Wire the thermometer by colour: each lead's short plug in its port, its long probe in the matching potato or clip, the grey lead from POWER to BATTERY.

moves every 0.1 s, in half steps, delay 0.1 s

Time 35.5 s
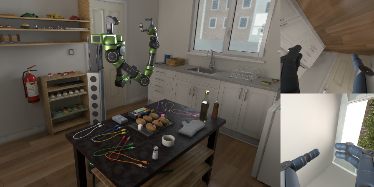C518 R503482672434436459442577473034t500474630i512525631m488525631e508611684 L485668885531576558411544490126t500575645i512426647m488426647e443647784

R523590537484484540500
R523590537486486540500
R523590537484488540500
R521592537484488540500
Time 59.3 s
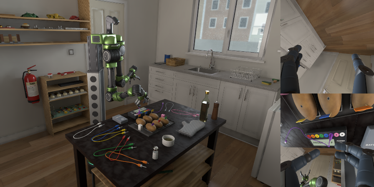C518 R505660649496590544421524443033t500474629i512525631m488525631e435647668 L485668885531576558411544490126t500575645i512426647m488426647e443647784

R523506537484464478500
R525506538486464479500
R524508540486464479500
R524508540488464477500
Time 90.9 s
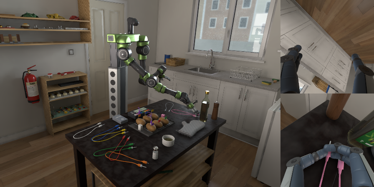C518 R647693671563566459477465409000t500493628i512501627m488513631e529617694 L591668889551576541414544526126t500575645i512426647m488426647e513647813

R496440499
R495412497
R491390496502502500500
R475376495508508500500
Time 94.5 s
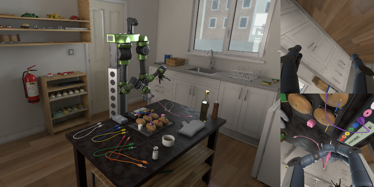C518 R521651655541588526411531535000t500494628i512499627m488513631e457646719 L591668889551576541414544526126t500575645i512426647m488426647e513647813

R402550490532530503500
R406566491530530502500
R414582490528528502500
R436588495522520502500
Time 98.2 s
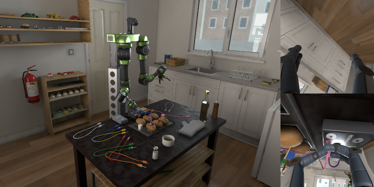C518 R497682653548578539425514565000t500492629i512500628m488512631e463645728 L591668889551576541414544526126t500575645i512426647m488426647e513647813

Rt500511494i500495496m500480485
Rt500513492i500494495m500479484
Rt500515491i500493494m500477483
Rt500516490i500492494m500477482
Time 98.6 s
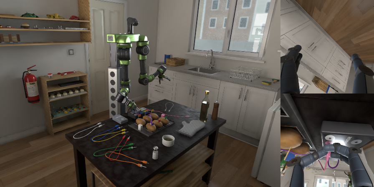C518 R496682653548578539425514565000t500492629i512499628m488513631e463645728 L591668889551576541414544526126t500575645i512426647m488426647e513647813

Rm500476482
hold
hold
hold
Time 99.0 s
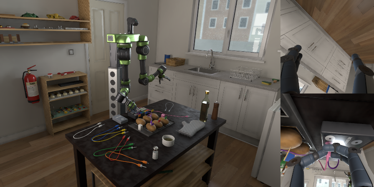C518 R496682653548578539425514565000t500493629i512498628m488513631e463645728 L591668889551576541414544526126t500575645i512426647m488426647e513647813

R498506500t500516489i500492493m500476481
R498512500t500517488m500475480
R498518500i500491492
R496524499t500517489
R498526500
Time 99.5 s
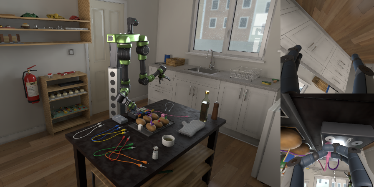C518 R496683653549578539425514565000t500493628i512498627m488513631e463645728 L591668889551576541414544526126t500575645i512426647m488426647e513647813

R498526500500500500500
Rt500520483i500492493m500478488
hold
hold
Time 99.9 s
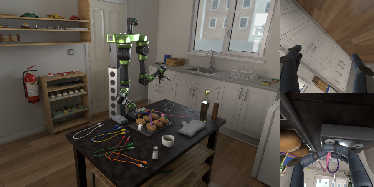C518 R496685653549578539426515565000t500493628i512497627m488513631e463645728 L591668890551576541414544526126t500575645i512426647m488426647e513647813

hold
hold
R498518500
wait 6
Rt500519484i500493494
Rt500518484i500494494
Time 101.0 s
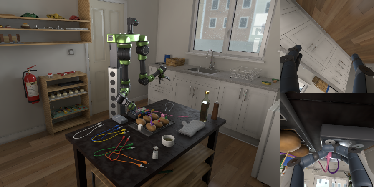C518 R496685653549578539426514565000t500494627i512497626m488514631e463645728 L591668889551576541414544526126t500575645i512426647m488426647e513647813

R498512500i500493494 L504496493500500498500t500492500i500509500m500509500
R498504500500500500500t500517484i500494494 L511496484501500494500t500488500i500512500m500512500
R498498500t500510493i500497497m500488495 L522496472504500489500t500489500i500511500m500511500
Rt500500501i500500501m500499500 L533496460505502485500t500489500i500511500m500511500
R495494497t500498500i500502500m500501500 L545494442504502480500t500489500i500511500m500511500
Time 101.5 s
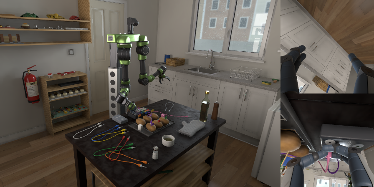C518 R496685653549578539426514565000t500494627i512497626m488513631e463645728 L593668887553574542415546526110t500564646i512437647m488437647e513647812

R489486494t500497500i500503500m500502500 L559490422501502474500t500489500i500511500m500511500
R480472490t500496499i500504499m500503499 L568490406500502469500t500489500i500511500m500511500
R471458484t500491501i500515502m500508499 L570488396499502467500t500489498i500511497m500511497
R459442479500500498500t500484502i500520503m500514499 L569488392497504467500t500489494i500511493m500511493
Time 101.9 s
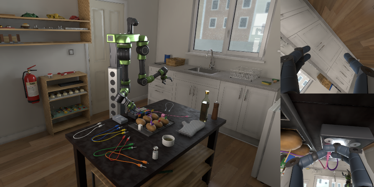C518 R495683652549578538426514565000t500491627i512500626m488516631e464645727 L603666875563565543423557528085t500552646i512450647m488450647e509647809

R446422473i500521504m500509500 L566488389494504468500t500488488i500512487m500512487
R446408464t500491501m500503500 L562488386490504469500t500488486i500512487m500512487
R456396458 L558486385488504469500t500489489i500511490m500511490
R475400442498498502500i500504501 L555486383486504470500t500492496i500504498m500504498
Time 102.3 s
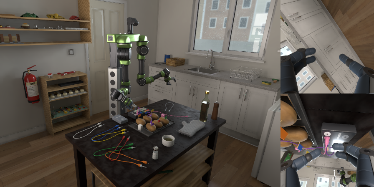C518 R487670647550578538426515566031t500476629i512521630m488526631e464646720 L616664856575553541435571527054t500536635i512466635m488466635e506647808

R498412422496496501500t500499500 L551488382485504472500t500495498i500503498m500503498
R518430404494494501500i500501500 L549488380483504474500t500496499i500504499m500504499
R528442393494494499500 L545488379481506474500t500491496i500507497m500507497
R531450388494496499500 L542488378479506475500t500484491i500512495m500512495
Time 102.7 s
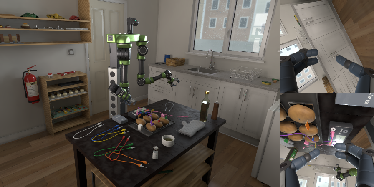C518 R485654635548579537425516564033t500474629i512525631m488525631e460647703 L626661835584542535449583522039t500528630i512472631m488472631e506647808

R532454386494496499500 L538488377476504477500t500497499i500502500m500502500
R532454386492496500500 L536490377476504479500t500505503i500498502m500498502
R532454386492496500500 L532490374473504480500t500509505
R532454386492496500500 L528490375473504482500i500497501m500497501
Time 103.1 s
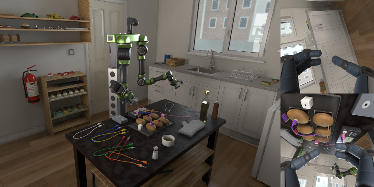C518 R491646615547580537423518561034t500474629i512525631m488525631e459643681 L633659813590533529462592511026t500521627i512478630m488478630e508647808

R531454388492496498500 L524490374473502484500
R531454388492496498500 L522490374470502486500
R531454388490496500500 L518492373470502488500
R532454386490496500500 L514490372468502489500
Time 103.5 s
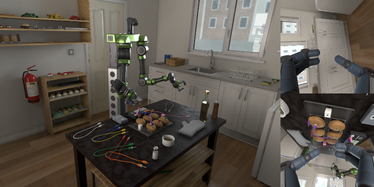C518 R497638594546582535421520558034t500474629i512525631m488525631e460635662 L639658790593528523472596496034t500526629i512475631m488475631e513647806

R531454388492496500500 L510492371469502492500
R531454388492496500500 L506492371467500493500
R531454388492496500500 L504492370468500495500
R531454388490496500500 L500494371466498497500
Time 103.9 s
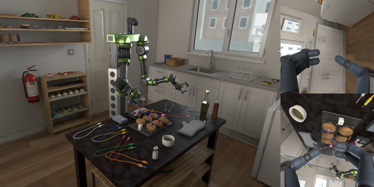C518 R503631574545583533419523554034t500474629i512525631m488525631e462623644 L641656767595526518478595478034t500526629i512475631m488475631e519646802

R531452388490496500500 L498494371467498499500
R527456397492496500500 L494494372467498501500
R524462415492496500500 L490494371467498501500
R516474442 L486494370467498503500
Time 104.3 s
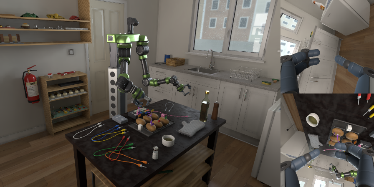C518 R508623554544585530417525550034t500474629i512525631m488525631e465605629 L641655744595528515480589459034t500526629i512475631m488475631e525644794

R508484471 L484494372466498507500
L479494373467496510500
L477496373469496510500
R497498504 L471496372469496512500
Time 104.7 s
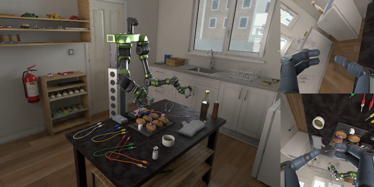C518 R511620546543585529417526549034t500474629i512525631m488525631e467594623 L639655721594534511478578442034t500526629i512475631m488475631e531641785

L469496373469496514500
L465496374470494516500
L462496378472494519500
L458496377474494519500
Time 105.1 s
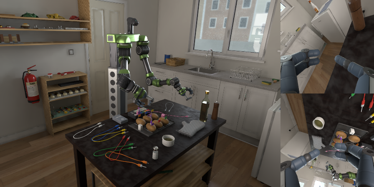C518 R511620546544585529417526549034t500474629i512525631m488525631e466595623 L634654698590542507475565428034t500526629i512475631m488475631e535636773

L455496380473494521500
L451496380475492521500
L449496381477492524500
L449496391479492524500
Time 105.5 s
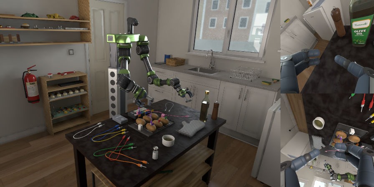C518 R511620546544585529417526549034t500474629i512525631m488525631e466595623 L627655676584554504472549417034t500526629i512475631m488475631e538628760

L454496409483494523500
L466498436489494516500
L480498467494498509500
hold
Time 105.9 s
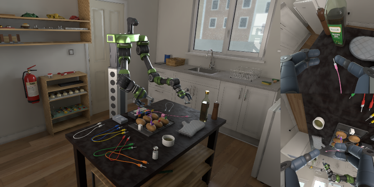C518 R511620546544585529417526549034t500474629i512525631m488525631e466595623 L619655658577564502471537412034t500526629i512475631m488475631e540619749

hold
hold
hold
hold
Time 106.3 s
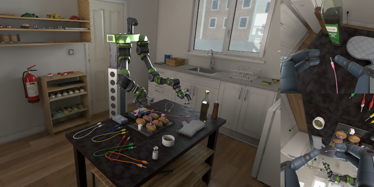C518 R511620546544585529417526549034t500474629i512525631m488525631e466595623 L618655657575566501471535411034t500526629i512475631m488475631e540618748

hold
R499496506 L501496504
R498494508
hold
L499498504
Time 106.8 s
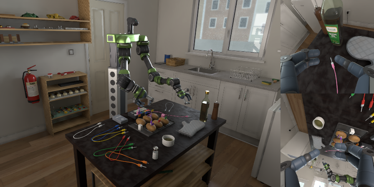C518 R510620546544585529417526549034t500474629i512525631m488525631e466595624 L618655657575566501470535411034t500526629i512475631m488475631e540618748

R499498504
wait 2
R499506504e501504496 L499508504e501506496
R499522504e501520496 L499524504e501522496
R499542504e500536498 L499544504e501538496
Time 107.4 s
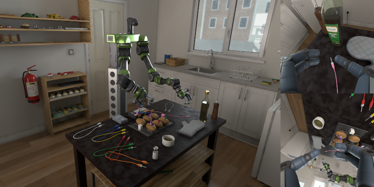C518 R510621546544585529417526549034t500474629i512525631m488525631e466596624 L618655657575566501471535411034t500526629i512475631m488475631e540618748

R500558502e500546498 L500556502e501544496
R500560502e500548498 L500558502e501546496
R499554504e500548498 L498554502e501546496
R499546504e500546498 L497550504e501546496
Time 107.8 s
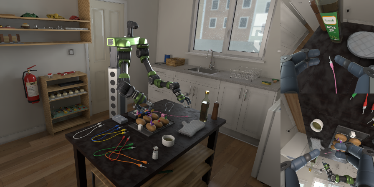C518 R511631546544585529417526549034t500474629i512525631m488525631e466604624 L618665657575566501471535411034t500526629i512475631m488475631e540626748

R499538504e501542496 L497540504e501546496
R499524504e501532496 L499524504e503536496
R499508504
hold
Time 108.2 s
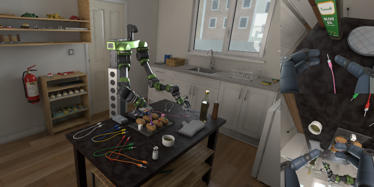C518 R511638546544585529417526549034t500474629i512525631m488525631e466612624 L618672657575566501470535411034t500526629i512475631m488475631e540635748

hold
hold
hold
L500502502
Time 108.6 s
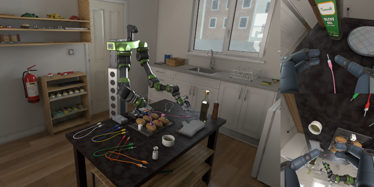C518 R511637546544585529417526549034t500474629i512525631m488525631e466613624 L618672657575566501471535411034t500526629i512475631m488475631e540636748

L500506502
L500514502
L500520502
L497528504
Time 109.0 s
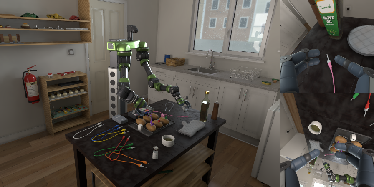C518 R511637546544585529417526549034t500474629i512525631m488525631e466613624 L618674657575566501471535411034t500526629i512475631m488475631e540635748

L497532504
L499532504
L500528502
L500520502498498500500
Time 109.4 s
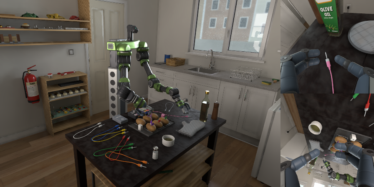C518 R511637546544585529417526549034t500474629i512525631m488525631e466613624 L618680657575566501471535411034t500526629i512475631m488475631e540636748

L500512502
L498506502
hold
hold
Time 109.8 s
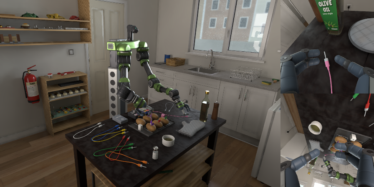C518 R511637546544585529417526549034t500474629i512525631m488525631e466613624 L618682657576565501471535411034t500526629i512475631m488475631e540636748

L499498504
hold
L499500504t500496500i500504500m500504500
L498510510t500495500i500505500m500505500
L499524516500502500500t500495500i500505500m500505500
L498534522t500499500i500501500m500501500
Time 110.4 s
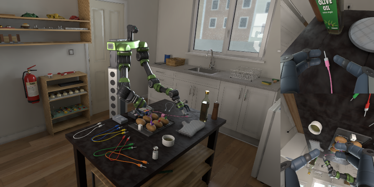C518 R511637546544585529417526549034t500474629i512525631m488525631e466613624 L618683657576566501471535411027t500522629i512478631m488478631e540636748

L498536522t500494497i500504498m500504498
L498536518t500498500i500502500m500502500
L500534512t500494497i500505498m500505498
L498528508t500501501i500501501m500501501
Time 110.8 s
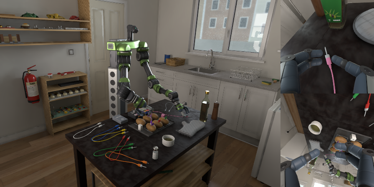C518 R511637546544585529417526549034t500474629i512525631m488525631e466613624 L618690660576565501471535411020t500518628i512482630m488482630e539638751

L499520504t500496498i500503499m500503499
L497510504t500499502i500502501m500502501
L498506502t500497502i500504501m500504501
Lt500497502i500504501m500504501
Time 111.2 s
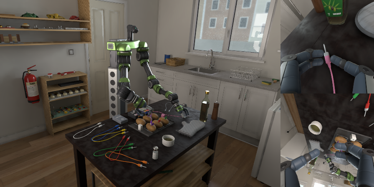C518 R511637546544585529417526549034t500474629i512525631m488525631e466613624 L618693661576565501471535411015t500516628i512484630m488484630e539638751

L500502502t500496501i500504501m500504501
Lt500495500i500505500m500505500
Lt500495500i500505500m500505500
Lt500501500i500505500m500501500
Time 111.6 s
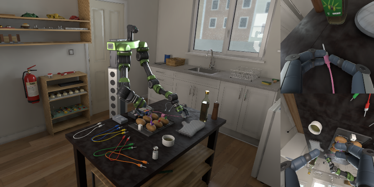C518 R511637546544585529417526549034t500474629i512525631m488525631e466613624 L618694660576565501471535411006t500511630i512489631m488488631e539638751

Lt500501500i500505500
Lt500494496i500503498m500505497
Lt500485490i500508494m500511494
Lt500479484i500513490m500517490
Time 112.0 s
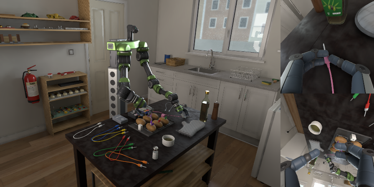C518 R511637546544585529417526549034t500474629i512525631m488525631e467613624 L618694660576565501471535411002t500510629i512494630m488488631e539638751

Li500512491m500519488
Lt500483487i500509494m500521487
Lt500484488i500507495
Lt500484489
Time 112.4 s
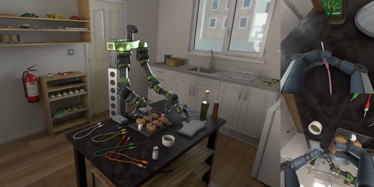C518 R511637546544585529417526549034t500474629i512525631m488525631e466613624 L618694660576566501471535411000t500506626i512501626m488487631e539638751

hold
hold
L495486503
L489472502
L484452499t500486490i500506496m500521487
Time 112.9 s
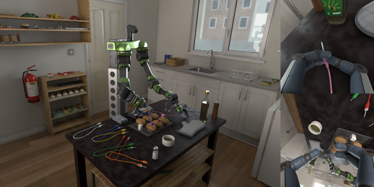C518 R511638546544585529417526549034t500474629i512525631m488525631e466613624 L618693660575566501471535411000t500506626i512500626m488487631e539638751

L476440495500500502500t500489494i500504498m500518489
L463426492498498510500t500493496i500501499m500516491
L449420488498494522500t500496499i500499501m500513493
L444430486496490530500t500495498i500499500m500513492
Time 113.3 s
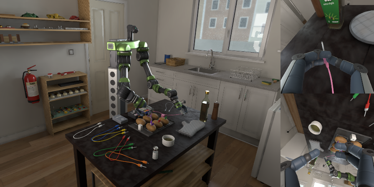C518 R511637546544585529417526549034t500474629i512525631m488525631e466613624 L613683659573568501470533411000t500506627i512500627m488487631e537640752

L444448486495488536500t500494497i500501499m500514492
L447470489494488540500
L449482491495488542500t500494497i500501499m500513492
L451486492495486542500
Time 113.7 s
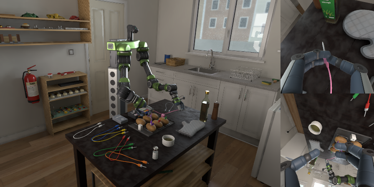C518 R511638546544585529417526549034t500474629i512525631m488525631e467613624 L603675656557582502470524408000t500507628i512499627m488487631e537637749

L451488492495486542500
L451488490493486542500
L451490490493488542500
L451488490493488542500
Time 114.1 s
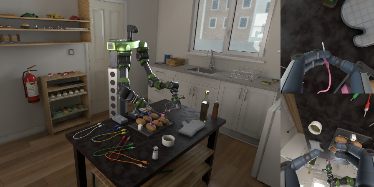C518 R511637546544585529417526549034t500474629i512525631m488525631e466613624 L594674654534594503473513405000t500507628i512499627m488487631e540633746

L449488491493488542500
L449490491495486542500
L449490491495486542500
L449488489493486542500t500495498m500514491
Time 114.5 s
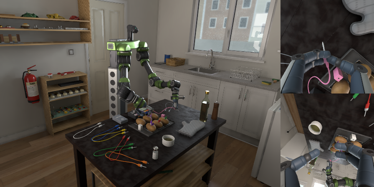C518 R511637546544585529417526549034t500474629i512525631m488525631e466613624 L584672652510600502478504402000t500507628i512499627m488487631e542631744

L449490491493488542500
L451488492493488542500
L451488492493488542500
L451488492493486542500
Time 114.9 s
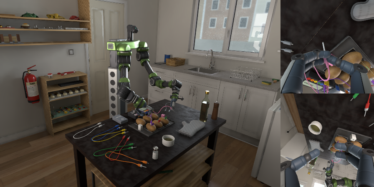C518 R511637546544585529417526549034t500474629i512525631m488525631e466613624 L575670650485599498486495401000t500507628i512499627m488487631e544629744

L449490491493486542500
L449490491493488542500
L449490489494488540500
L449490489494488540500
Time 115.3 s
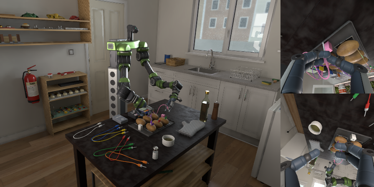C518 R511637546544585529417526549034t500474629i512525631m488525631e466613624 L566669647461592492496489401000t500507628i512499627m488487631e545629744

L451490492494488540500
L458492493495490534500
L468492495497492526500
L482494498
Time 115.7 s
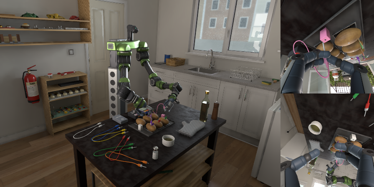C518 R511637546544585529417526549034t500474629i512525631m488525631e466613624 L557667645443581486506487401000t500507628i512499627m488487631e544630745

hold
hold
Lt500495498m500514490
hold
hold
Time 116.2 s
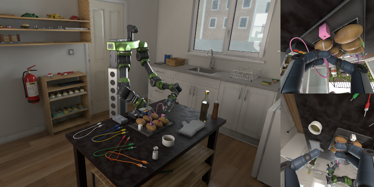C518 R511637546544585529417526549034t500474629i512525631m488525631e466613624 L556667645440578485508486401000t500507628i512499627m488487631e544631746

hold
hold
L495510497
L490518490
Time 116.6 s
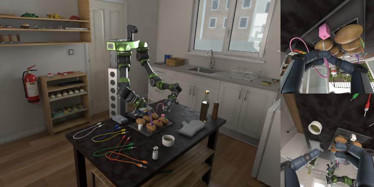C518 R511637546544585529417526549034t500474629i512525631m488525631e466613624 L556667645440578485508486401000t500507629i512499627m488487631e544631746

L490518490t500496499
hold
hold
hold
